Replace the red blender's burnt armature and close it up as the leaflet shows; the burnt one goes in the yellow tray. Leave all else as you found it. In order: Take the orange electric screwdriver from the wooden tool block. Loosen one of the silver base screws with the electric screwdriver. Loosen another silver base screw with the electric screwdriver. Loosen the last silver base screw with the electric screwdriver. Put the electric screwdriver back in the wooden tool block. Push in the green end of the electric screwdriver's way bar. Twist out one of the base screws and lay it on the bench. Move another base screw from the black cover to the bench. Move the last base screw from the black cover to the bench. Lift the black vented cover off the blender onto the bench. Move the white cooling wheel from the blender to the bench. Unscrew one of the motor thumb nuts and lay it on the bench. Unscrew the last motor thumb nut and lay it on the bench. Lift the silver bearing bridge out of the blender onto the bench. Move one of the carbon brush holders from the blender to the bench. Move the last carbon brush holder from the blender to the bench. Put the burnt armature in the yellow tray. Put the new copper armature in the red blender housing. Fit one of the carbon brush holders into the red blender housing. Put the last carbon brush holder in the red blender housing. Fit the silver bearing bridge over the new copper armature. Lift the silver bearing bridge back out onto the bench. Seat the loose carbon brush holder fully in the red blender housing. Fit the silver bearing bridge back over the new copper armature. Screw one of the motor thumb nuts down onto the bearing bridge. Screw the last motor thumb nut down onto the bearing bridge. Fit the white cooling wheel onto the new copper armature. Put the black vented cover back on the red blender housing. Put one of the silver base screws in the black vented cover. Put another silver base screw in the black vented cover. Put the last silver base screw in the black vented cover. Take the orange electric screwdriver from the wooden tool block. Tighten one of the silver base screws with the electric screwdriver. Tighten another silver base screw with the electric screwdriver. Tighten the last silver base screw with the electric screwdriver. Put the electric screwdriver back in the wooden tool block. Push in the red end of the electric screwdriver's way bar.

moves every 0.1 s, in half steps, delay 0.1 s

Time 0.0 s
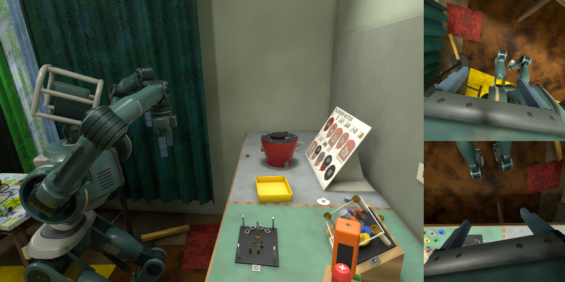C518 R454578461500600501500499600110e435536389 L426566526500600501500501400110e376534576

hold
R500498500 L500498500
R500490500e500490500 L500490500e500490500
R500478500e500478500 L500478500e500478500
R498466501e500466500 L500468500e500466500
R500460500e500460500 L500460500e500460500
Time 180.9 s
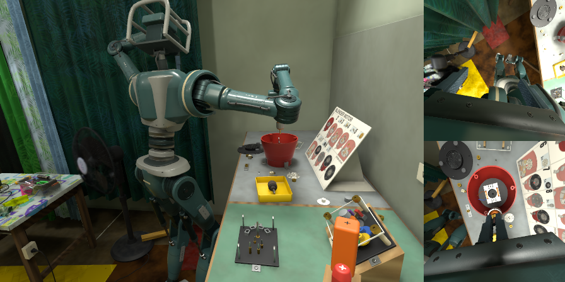C518 R577574539504598520598500478008e561548459 L444512610499600500568501427110e372480611

B517514502
B513511502
B509508501
B505505501
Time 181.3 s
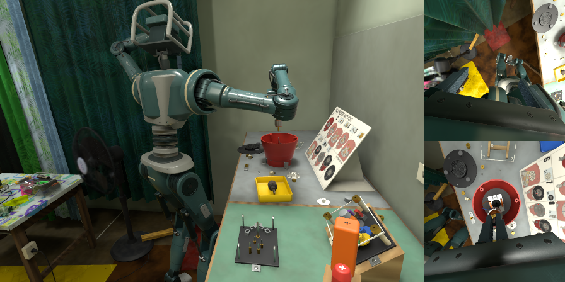C518 R578574550504598520598500479008e563548470 L444512619499600500569501428110e373479620

hold
hold
hold
hold
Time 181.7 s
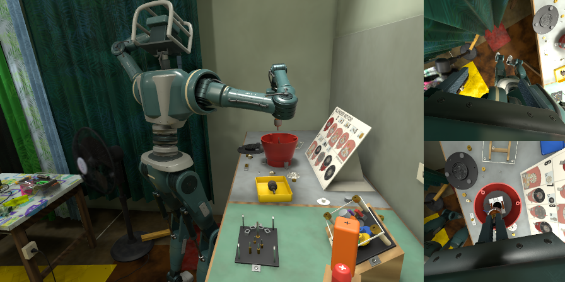C518 R578574552504598521598500479008e563548472 L444512621499600500569501428110e373479622

hold
R506528506
R511556509
R507566507
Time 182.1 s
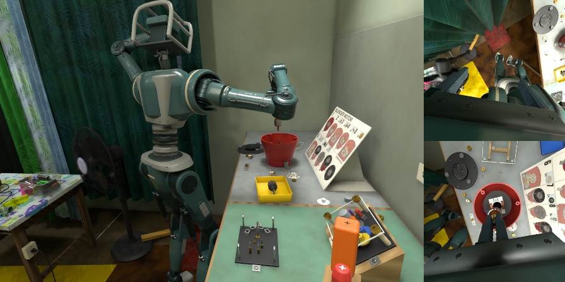C518 R578576552504598521598500479008e563548472 L444512621499600500569501428110e373479622

R502554503
R499550498
R499544498
R500526500
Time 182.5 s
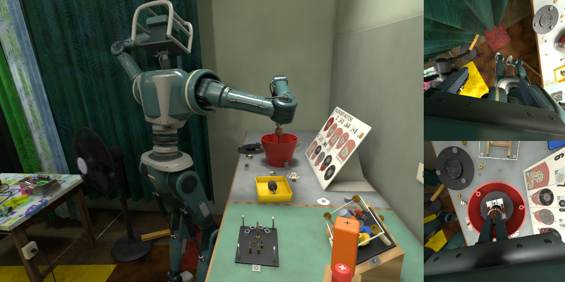C518 R579589553504598521598500479008e561552470 L444512621499600500569501428110e373479622

R500508500
hold
hold
hold
hold
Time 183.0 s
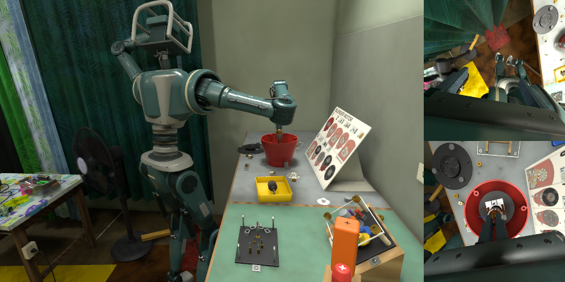C518 R579593553504598521598500479008e561553470 L444512621499600500569501428110e373479622

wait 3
R499508498
R499520496
R498534497
R499540498
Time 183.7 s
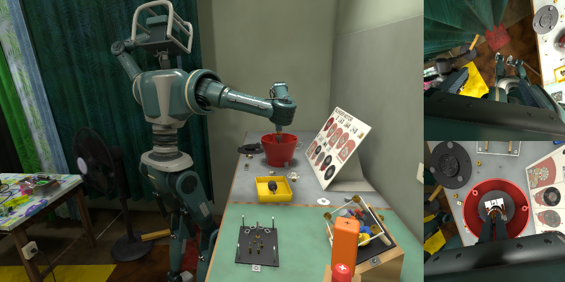C518 R579595553504598521598500479008e560553469 L444512621499600500569501428110e373479622

R500528500
hold
hold
hold
R500500500
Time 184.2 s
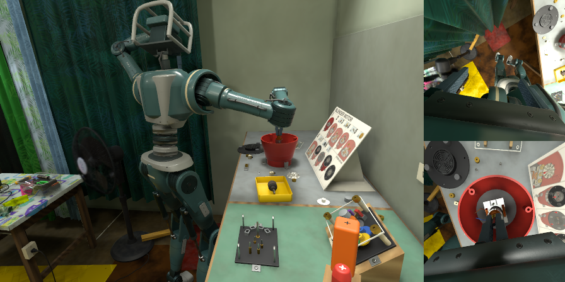C518 R579600553504598520598500479008e560554469 L444512621499600500569501428110e373479622

R500506500
R500510500
R500510500
R500510500
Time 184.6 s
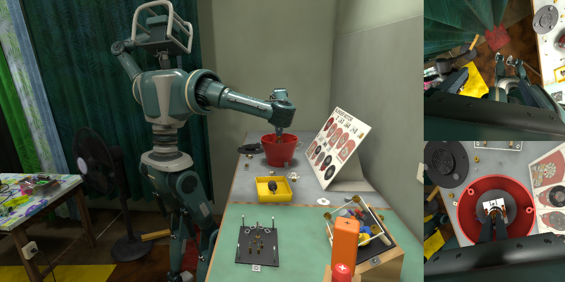C518 R579602553504598521598500479008e560555469 L444512621499600500569501428110e373479622

R500510500
R500510500
R498508501
R498508501
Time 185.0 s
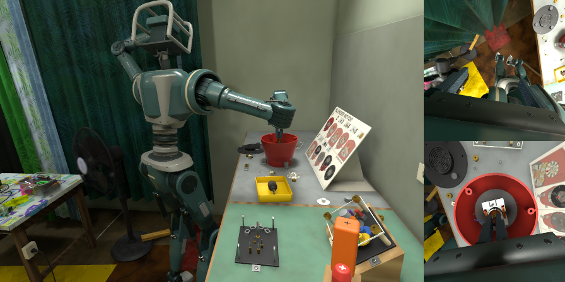C518 R580604553504598520598500479008e559555469 L444512621499600500569501428110e373479622

R500508500
R500510500
R500510500
R500510500
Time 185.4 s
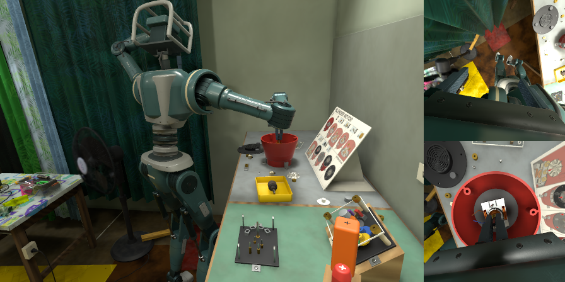C518 R579607553504598520598500479008e559556469 L444512621499600500569501428110e373479622

R500510500
R500510500
R500510500
R500508500
